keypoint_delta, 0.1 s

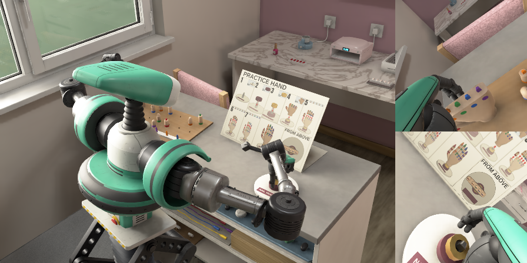R 238 986 1256, 0 100 1, 47 -1 88, 68, tips 15 5 125, 24 88 126, 6 88 125, -10 40 67, -21 39 60. L -354 937 1935, -2 100 1, -59 -1 -81, 59, tips 14 -10 124, 24 -83 125, 6 -84 125, -10 -40 66, -21 -39 59. Base. Camera 1037, -3 52 85, 100 5 0

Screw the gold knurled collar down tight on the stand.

R501501502505500511493500488t500506500i500493500m500495500r500500500l500500499 L500500500498500496503500504t500500500i500500500m500499500r500500500l500500500 B500500500
